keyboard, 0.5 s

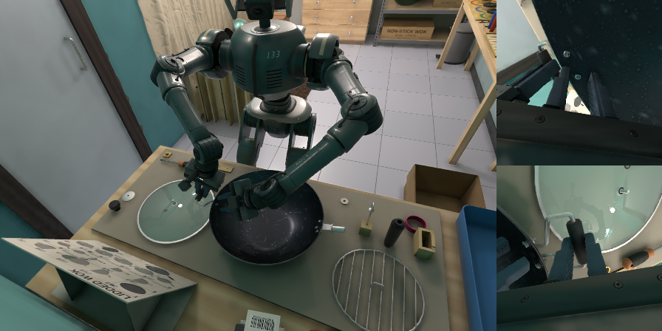R -213 639 554, -31 94 14, -87 -34 36, 17. L -143 649 511, -74 57 36, 18 68 -72, 25. Base. Camera 748, -7 69 72, 100 10 0

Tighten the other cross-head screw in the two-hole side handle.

R> x17 L> a4 f4 w2 x7
